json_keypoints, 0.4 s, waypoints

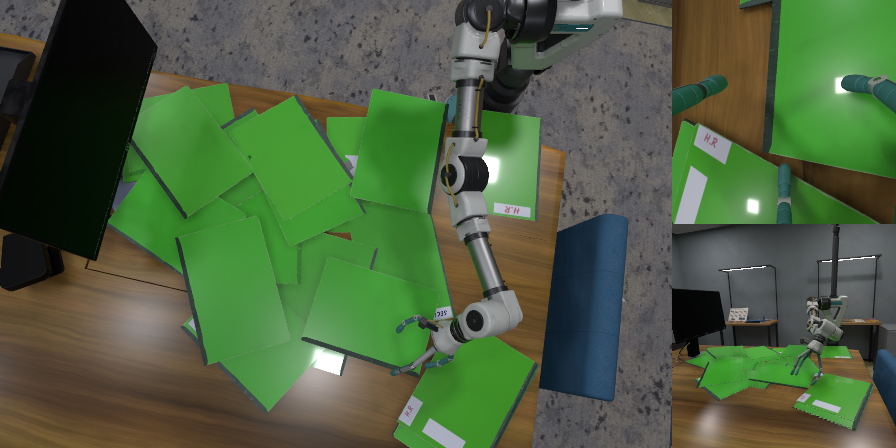R 852 -351 46, 29 -49 -82, -59 59 -55, 125, tips 0 -69 200, 60 35 199, -58 34 200. Base. Camera 841 -551 1418, -25 0 -97, -1 100 1
{"arm": {"points": [817.2, -292.0, 144.7, 894.6, -393.1, 85.8, 808.5, -308.0, 5.6], "thumb": [0.0, -69.4, 199.7], "index": [60.2, 35.3, 199.5], "middle": [-58.4, 34.3, 199.7]}, "base": [0.0, 0.0, 0.000]}

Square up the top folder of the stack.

{"arm": {"points": [815.4, -295.2, 159.3, 893.3, -396.6, 100.8, 806.4, -310.8, 19.8], "thumb": [0.0, -69.6, 199.7], "index": [60.1, 35.7, 200.3], "middle": [-61.2, 34.3, 199.0]}, "base": [-0.1, 0.2, 0.000]}
